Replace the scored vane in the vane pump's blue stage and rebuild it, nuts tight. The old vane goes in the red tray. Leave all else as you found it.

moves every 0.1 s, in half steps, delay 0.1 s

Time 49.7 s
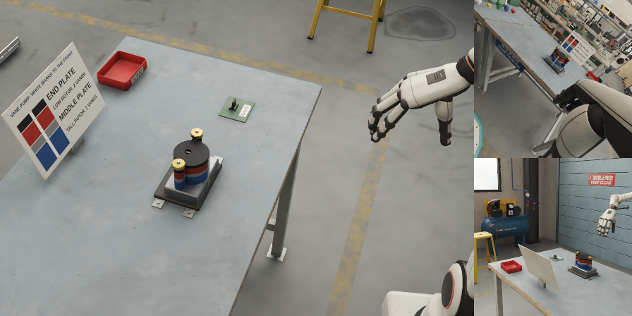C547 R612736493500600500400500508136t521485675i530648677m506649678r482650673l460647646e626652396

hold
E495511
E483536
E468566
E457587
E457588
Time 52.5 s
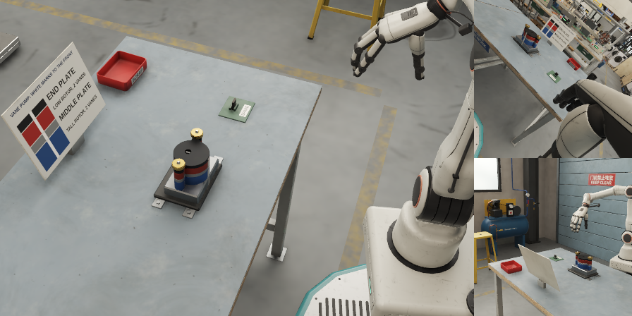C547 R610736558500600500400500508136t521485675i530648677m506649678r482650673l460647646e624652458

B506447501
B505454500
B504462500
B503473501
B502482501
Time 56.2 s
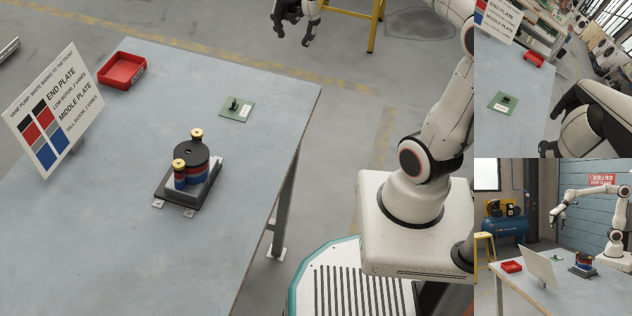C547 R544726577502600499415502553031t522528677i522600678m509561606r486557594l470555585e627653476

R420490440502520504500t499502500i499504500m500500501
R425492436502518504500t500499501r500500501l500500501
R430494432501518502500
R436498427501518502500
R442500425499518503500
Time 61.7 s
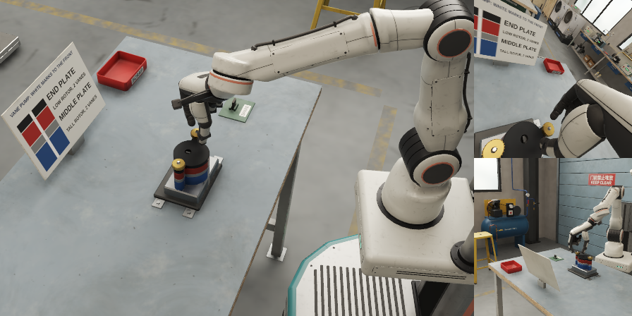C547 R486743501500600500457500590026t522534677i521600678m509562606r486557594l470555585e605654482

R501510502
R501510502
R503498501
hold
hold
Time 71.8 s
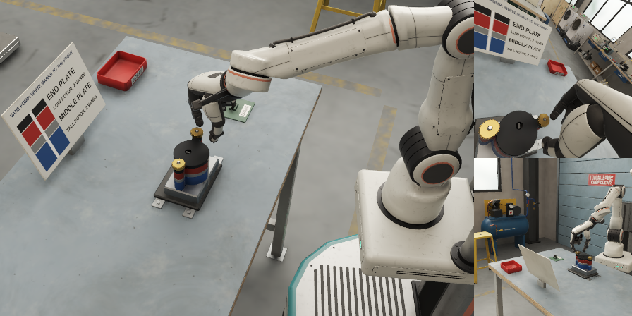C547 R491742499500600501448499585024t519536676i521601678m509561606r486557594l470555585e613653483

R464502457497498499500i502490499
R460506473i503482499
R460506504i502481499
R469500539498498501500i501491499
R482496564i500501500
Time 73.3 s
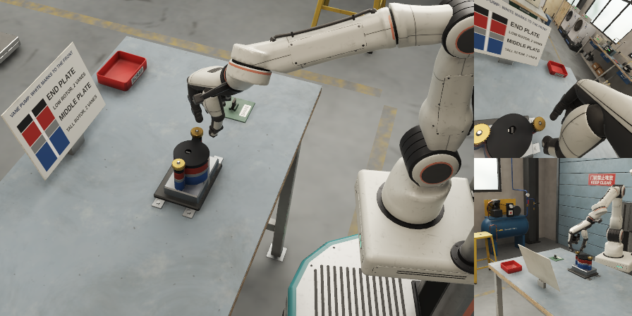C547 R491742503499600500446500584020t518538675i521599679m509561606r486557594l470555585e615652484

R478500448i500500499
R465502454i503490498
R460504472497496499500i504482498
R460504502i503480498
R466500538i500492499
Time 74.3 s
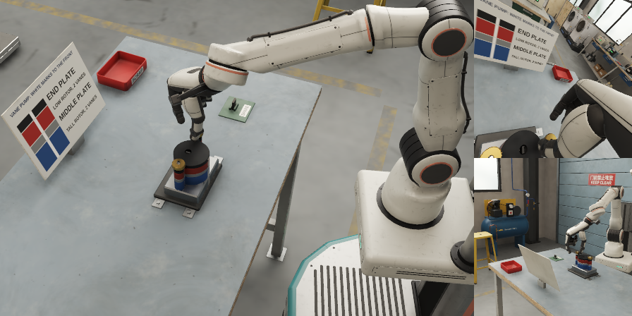C547 R480742505500600499445501583031t526528677i522598678m509561606r486557594l470555585e604654483

R547502530502498499500t488512499
R549504503t487520498
R538502467t495515498
R523498438t501501500
R507498430502498499500t503496501
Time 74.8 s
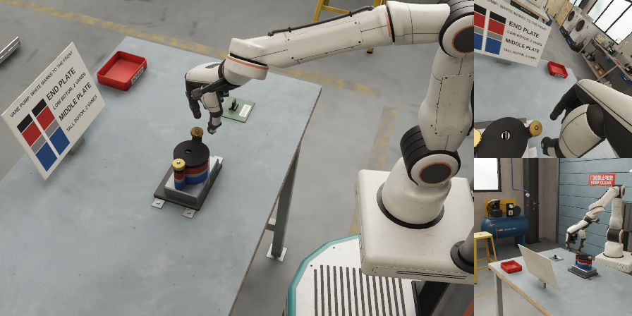C547 R491742507500600499445501583021t518538676i521599678m509561606r486557594l470555585e614652484

R493500438
R479500450
R465502454i503490499
R459502470i504482499
R461504501i503480498
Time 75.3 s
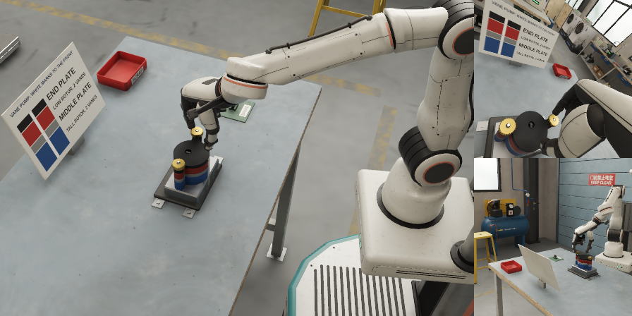C547 R487741493499600501444499583032t521534677i520613679m509561606r486557594l470555585e610653482

R466500538498498501500i500493499
R479498563i499501500
R495498570i499504501
R510498563i499504501
R523496549501498502500
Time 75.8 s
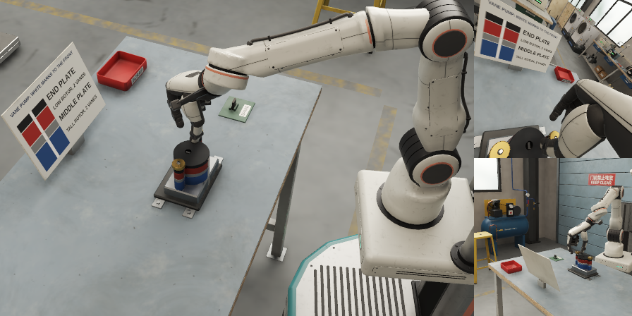C547 R480742502500600500443501582024t521533677i522597678m509561606r486557594l470555585e604654483

R537498545i500501500
R547502530t488512498
R550502505t487519497
R539500468t494515497
R526498439t500502500
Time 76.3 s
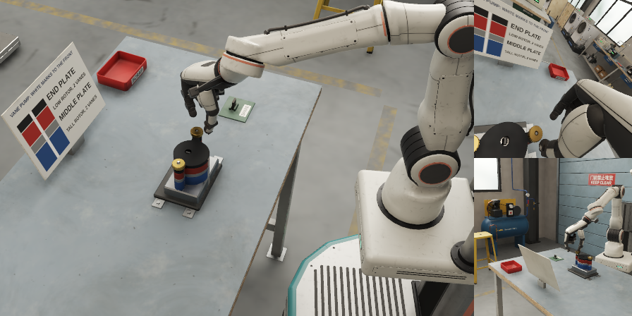C547 R488742509499600499443500582025t520534676i522599678m509561606r486557594l470555585e613653484

R510500433t503497501
R495500437t504495501
R480500448499498498500
R467502453i502490499
R462504473i503481498
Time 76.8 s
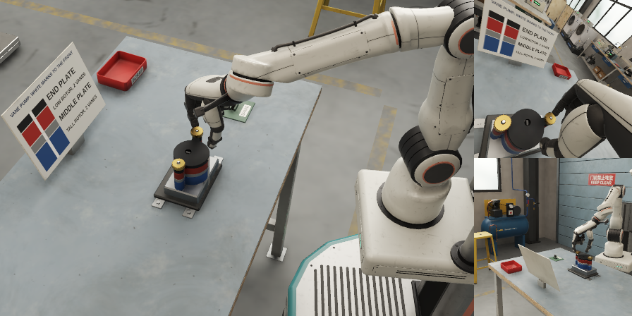C547 R489741495499600501443498582033t521534676i519615679m509561606r486557594l470555585e613653483

R462502503i502481497
R478500535i500494499
R513504555i499502500
R530504550i499504501
R519498524i499504501
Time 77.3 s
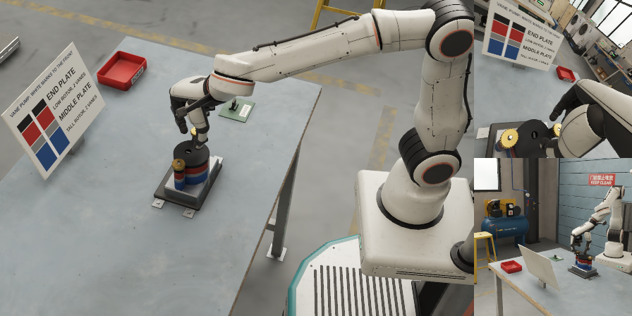C547 R483743498501600500442500581024t522533676i522596677m509561606r486557594l470555585e607653483

hold
hold
R502500499
R503500501t500505500i500494500
Rt499511500i500489500
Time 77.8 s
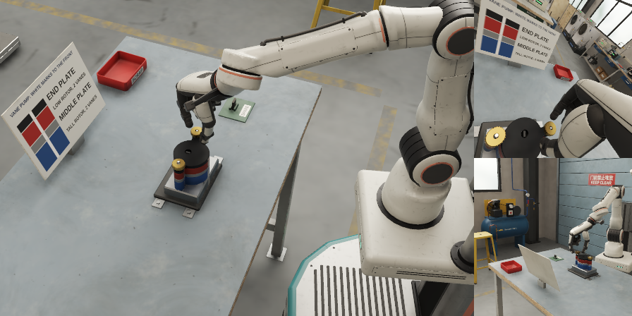C547 R486743501500600500442500581026t522533676i521599678m509561606r486557594l470555585e610653483

Rt500511500i501487500
Rt500510500i501488500
Rt500499500i500497499
Rt501503499i501494498m500500498r500500498l500500498
Rt501508497i501490496m500499495r500500496l501500496
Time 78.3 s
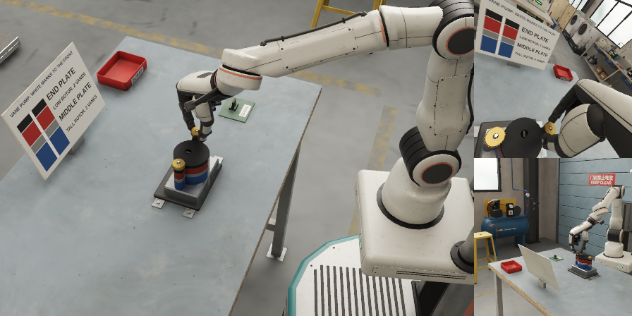C547 R486743501500600500442500581012t521542677i522589679m509561606r486557594l470555585e610653483

Rt501511497i502488496r500500496l501501496
Rm500500495r500500496l501501496
Rt500512497i502487496m500500495r500500496l501501496
Rm500500495r500500496
Rm500500496r500501496l500501497
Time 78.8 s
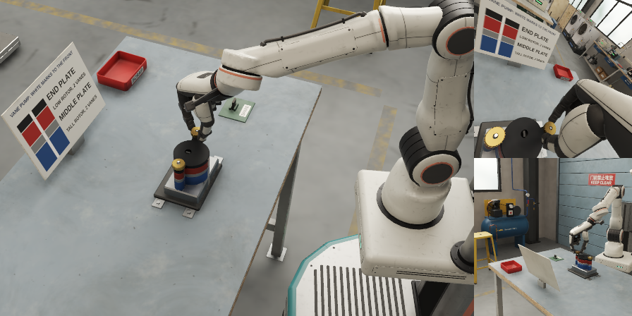C547 R486743501500600500442500582010t522543676i522588678m509561599r486557588l470556579e609653483

Ri502487497m500500496r500501496l500501497
R502498499500482500500m500500496r500501496l500501497
R502498499500454500500m500500496r499501496l500501497
R503498501500436500500
R503498501498436501500t502511497m500502498r499502498l500501498
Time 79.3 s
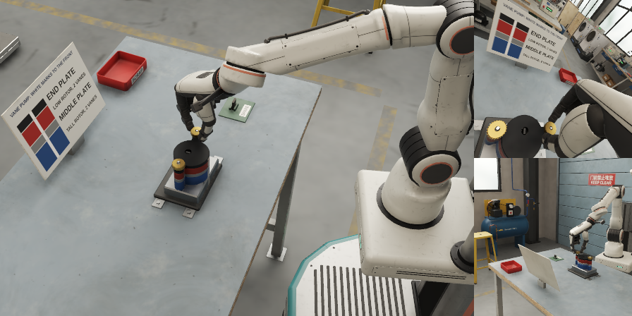C547 R486743501501600500430500571010t521543676i522589678m510561592r486558582l469558574e613653484

R503498501498446501500
R503498501499454503500
R503498501499456503500m499501499r500502499
R503498501498456501500
R503498501498456501500
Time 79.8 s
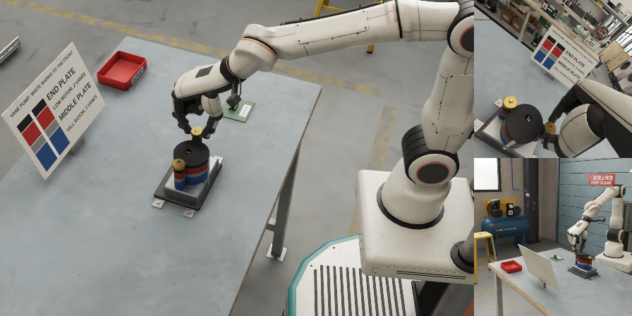C547 R486743501501600501404500528011t522543676i522588678m509563590r486560580l469559572e618652485

R503498501498456501500
R501498502498456501500
R500498500498456501500
R502498499498454501500
R502496499498450501500
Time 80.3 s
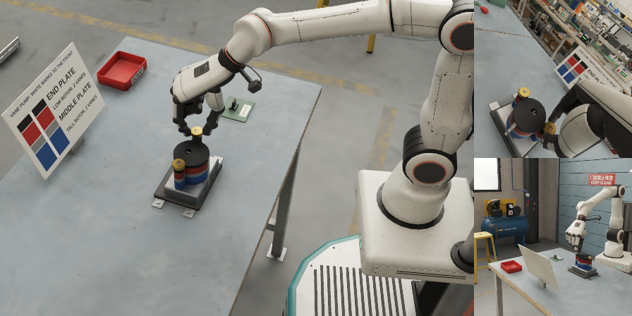C547 R486743501501600501401501487011t522543676i522588678m509564589r486561579l469559572e615652486

R501498502498444501500
R501498502497442499500
R500490500497456499500
R502480499
R502472499
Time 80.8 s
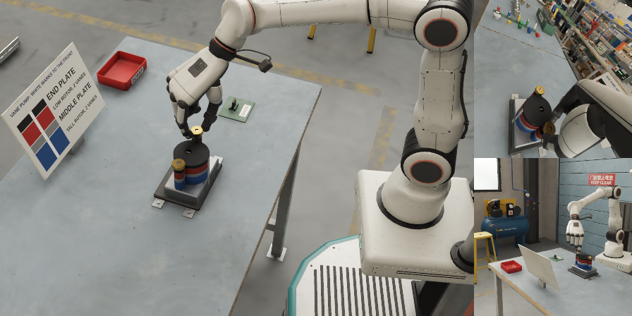C547 R486742501500600501418500443012t522542676i522588678m509564589r486561579l469559572e605654490

R503470501
R503478501
hold
R502496499
hold
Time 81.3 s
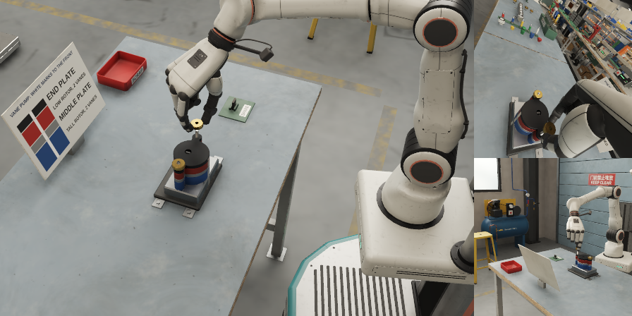C547 R486736501500600500419500442012t522542676i522588678m509564589r486561579l469559572e606654490

hold
R502496514500502500500
R505494537500506500500
R508492564500512500500
R512492589500518500500
R511508593500518500500
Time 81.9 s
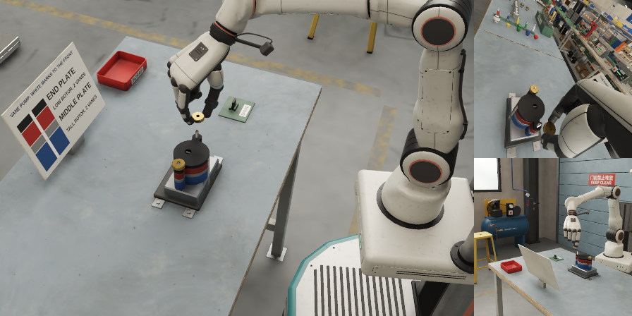C547 R486735509500600500416500446012t522542676i522588678m509564589r486561579l469559572e605654491

R510534585500516500500
R506566554500512500500
R502590525t499513497
R500604504
R499604494
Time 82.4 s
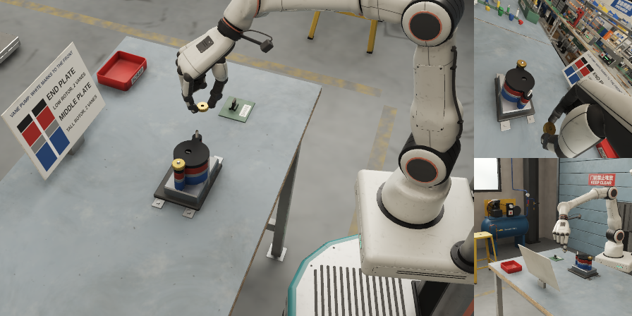C547 R488748526500600499410500457012t522542676i522588678m509564589r486561579l469559572e602655496

R501588491
R501564493
R500540496
R501526497t501512497
R501514497t501506499i501494499
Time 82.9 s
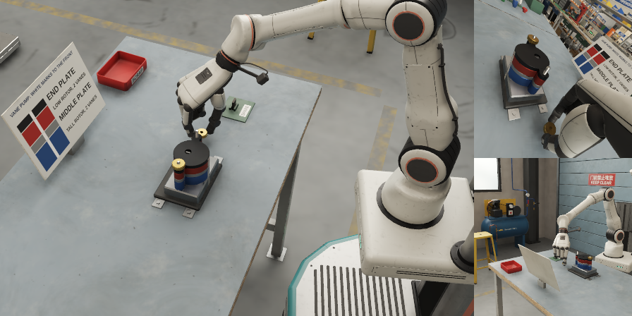C547 R488769526500600499410500457012t521543676i522588678m509564589r486561579l469559572e595658499

Rt500499500i500501500
R502500499
Rt500498500i500501500
Rt500498500i500502500
Rt500497500i499503500
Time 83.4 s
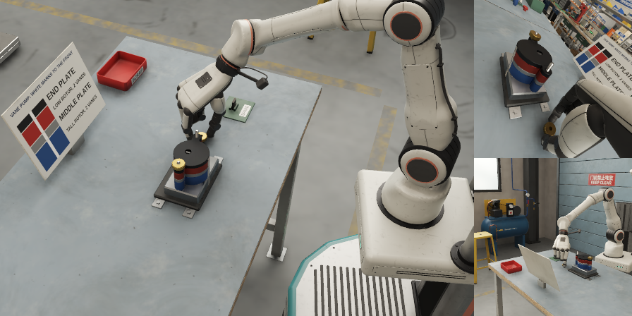C547 R488771525500600500410500457015t521540676i522589679m509564589r486561579l469559572e595658500

Rt500492500i499512499m500500503r500499502l500499502
Rt500494500i499512499m500498510r500497509l501497507
Ri499507499m500499507r500498506l501498505
Ri500501500m500500509r500496506l501498508
Ri500498500m500500503r500497505
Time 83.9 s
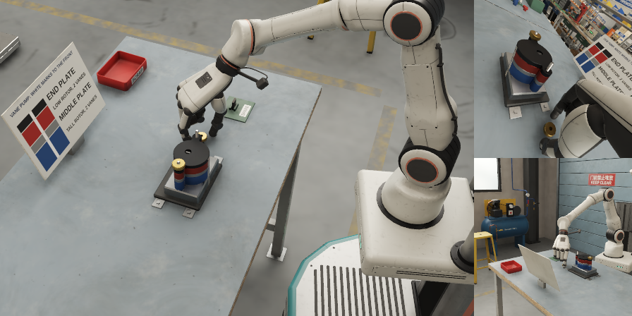C547 R488771525500600500410500457027t521533676i521602678m509562597r486559586l469556577e595658500

Rm500500503l501499505
Rt501500500m500500503r500500503
Rr500501502l501500502
Rm500500503r500501502
R502484499m500500503r500501502
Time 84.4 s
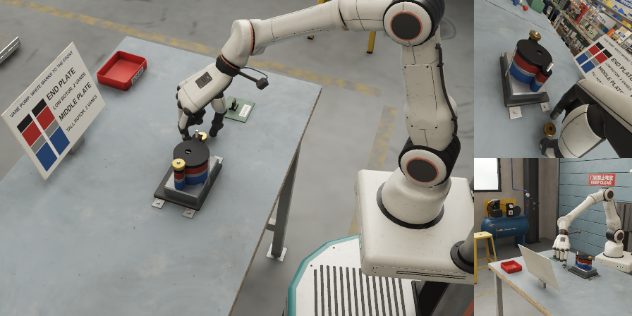C547 R488771525500600500410500457027t521533676i521601678m509562602r486556592l470555584e595658500

R502464499
R502436499
R502412499
R501396497
R501394493
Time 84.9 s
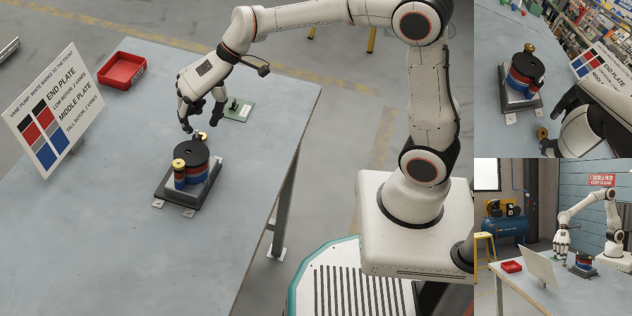C547 R487758525500600500410500457027t521533676i521601678m509562605r486557594l470555585e599656497

R500406485
R496426476
R495452474499506498500
R496470476500518500500
R496482476500528500500
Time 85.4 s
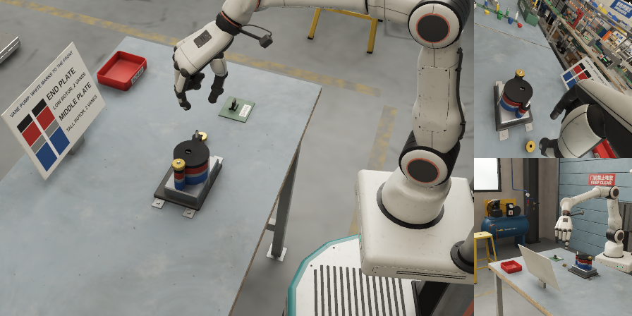C547 R487737521500600500409500458027t521533676i521601678m509562605r486557594l470555585e605654493

R496484471500532500500
R493484464500536500500
R494486459500538500500
R492490456501536502500
R493494453501536502500
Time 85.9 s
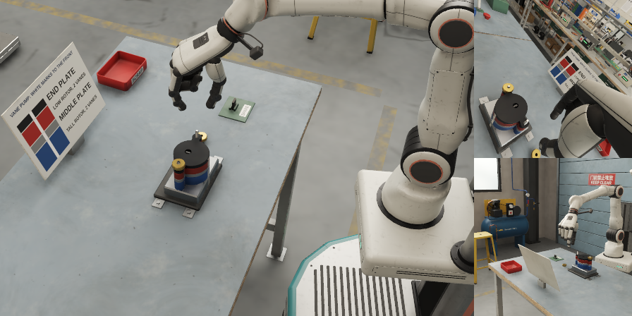C547 R485733512501600500401501488027t521533676i521601678m509562605r486557594l470555585e613653487

R492496451500536500500
R490498450500538500500
R490498450500538500500
R491498449500536500500
R491498449500536500500
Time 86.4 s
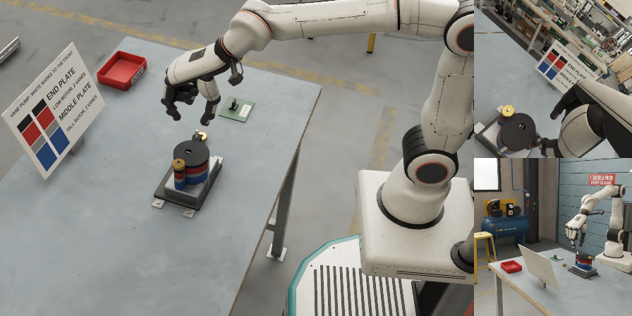C547 R482732499500600500403500523027t521533676i521601678m509562605r486557594l470555585e617652485

R490498450500538500500
R488496451500538500500
R490496452500538500500
R491500454500536500500
R492504456500536500500
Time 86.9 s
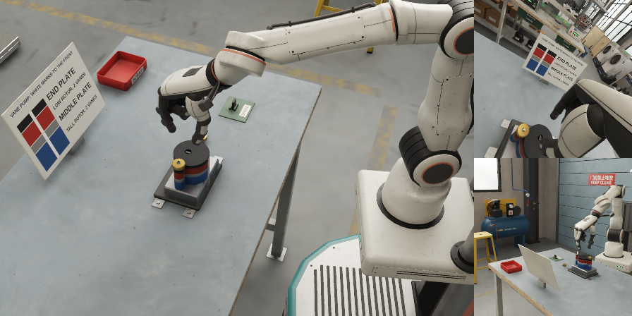C547 R479732485500600500417500555027t521533676i521601678m509562605r486557594l470555585e612653483

R493508464500532500500
R496512476499526498500
R497520484499516498500
R497534484
R499542487
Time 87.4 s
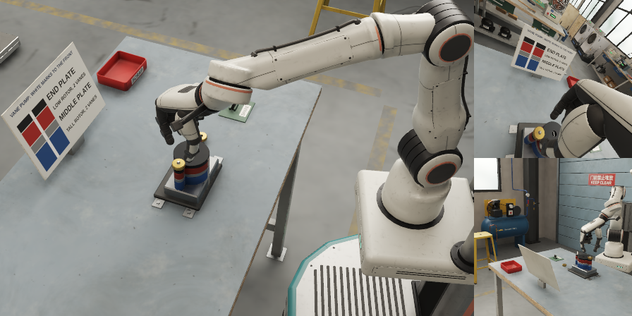C547 R477734477500600500434500576027t521533676i521601678m509562605r486557594l470555585e603654479

R500542496500500500500
R503528501
R503512501
hold
hold
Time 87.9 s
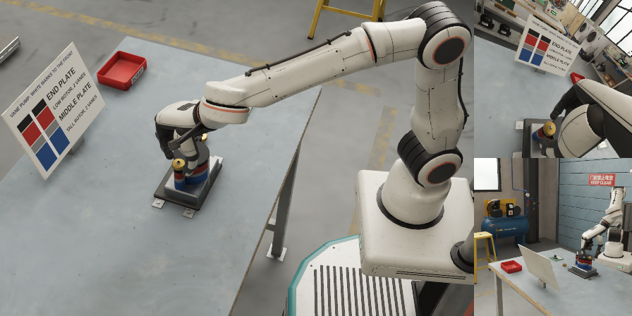C547 R477743475500600500435500576027t521533676i521601678m509562605r486557594l470555585e600655478

hold
R504498505
R519498518
R533496525
R533496506
R524498475
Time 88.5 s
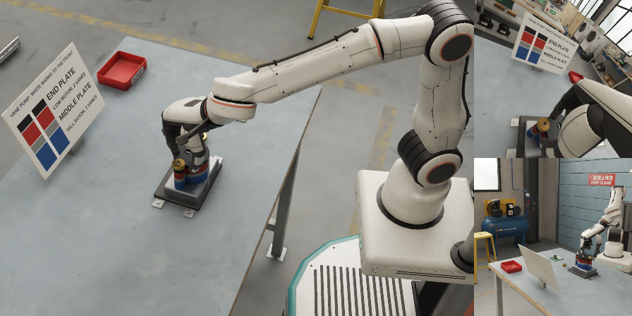C547 R481743478500600500435500576027t521533676i521601678m509562605r486557594l470555585e604654479

R507500456
R492498451
R477498451499500498500i501494500
R466502456i503486499
R460506482i504480499
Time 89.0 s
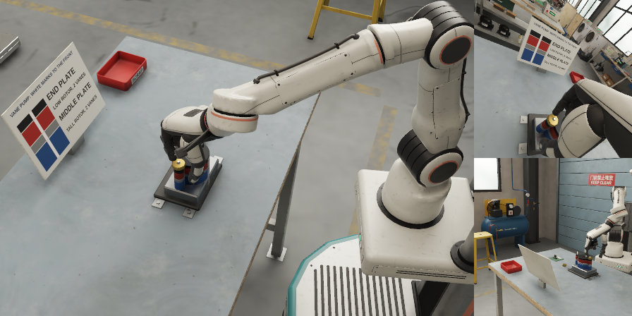C547 R479742468499600501436499576033t522533676i519613679m509562605r486557594l470555585e602655477

R461506515497500499500i503483498
R467498549i500496499
R481496567i499503500
R497496569i499506501
R512498558i499504501
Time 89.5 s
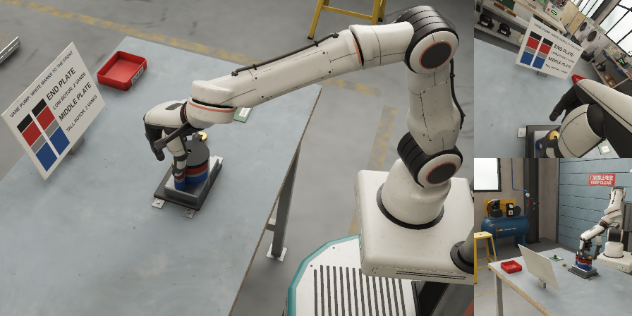C547 R471743476501600500435501576025t522533677i522597677m509562605r486557594l470555585e594657477

R526498552t497503500
R538502545t490509499
R547504524t487516498
R545504489t492518498
R536500452t499504500
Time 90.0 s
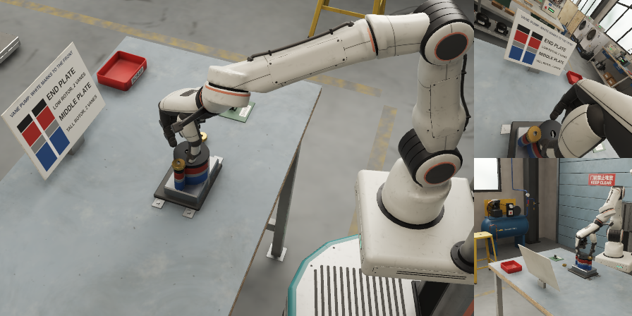C547 R479743484500600499436501576025t519534676i522599678m509562605r486557594l470555585e602654480

R524498433502502499500t502498501
R507498434
R494500444t502497500
R477500451
R464502457i503486499
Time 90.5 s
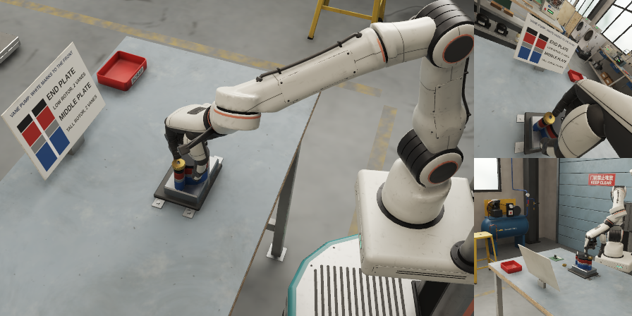C547 R481742470499600501437499578033t521534677i518614679m509562605r486557594l470555585e603654478

R460504482i504480498
R461504515i502483498
R467498551i500496499
R480498570i499503501
R497498569i499505501
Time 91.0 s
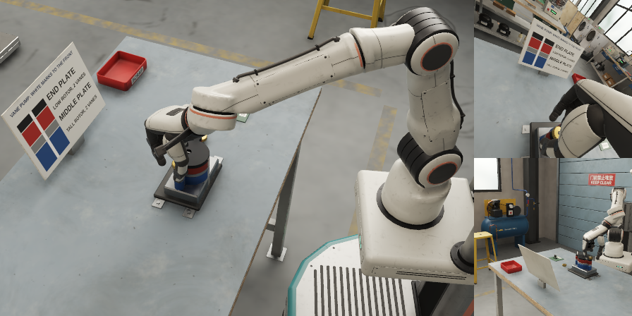C547 R471743472501600500436500577024t521533677i522595677m509562605r486557594l470555585e594657476

R513498555
R527498549
R538500545t490509499
R547502524t487516498
R545504489503500501500t493519498
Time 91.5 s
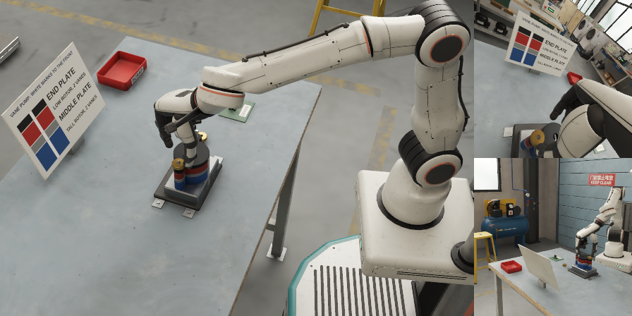C547 R476742484500600499436501577032t521527677i522599678m509562605r486557594l470555585e600655480

R538500451t499505499
R524498433t502498500
R507498434t503496501
R492500445t502497501
R477500451
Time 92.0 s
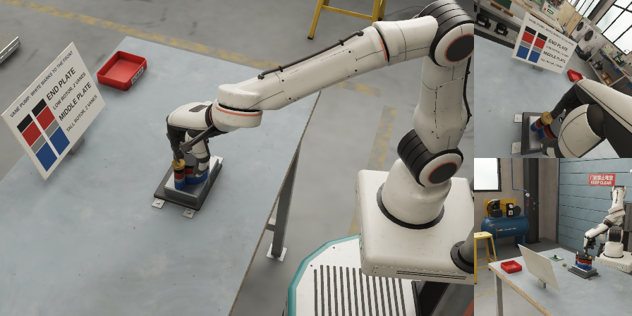C547 R482742472499600501437499578029t521534677i519607679m509562605r486557594l470555585e605654479

R464502457i503487499
R459504481i503481498
R461504516497500499500i502483498
R467498551i500497500
R481496569i499503501
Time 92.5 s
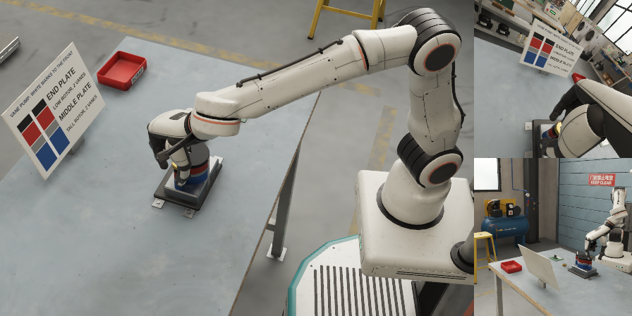C547 R472743469500600501437500578023t521533677i522595677m509562605r486557594l470555585e595657475

R498496568
R512498558i499503500
R527498549
R540502544t490509498
R547502524t487517498
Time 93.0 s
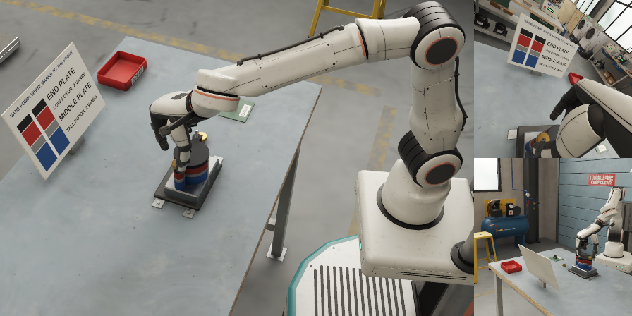C547 R474742482500600499437501578040t529519678i521599678m509562605r486557594l470555585e598656479

R544502490502500499500t493518497
R535498450t499504499
R524498433t502498501
R506500432502500499500t503496501
R492500445
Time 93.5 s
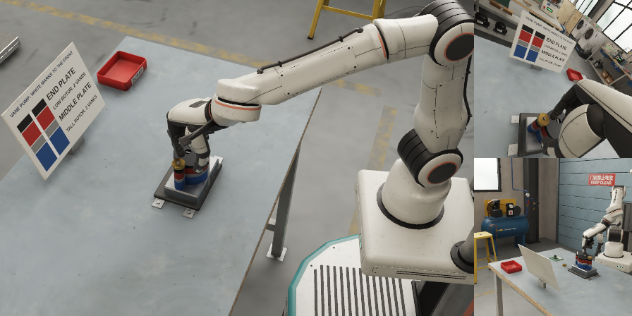C547 R483742474500600500437500578024t520535676i521600678m509562605r486557594l470555585e605654479

R477500451t501499500
R464502457i503487499
R460504482i504480498
R461504516497500499500i502483498
R467498551i500497500
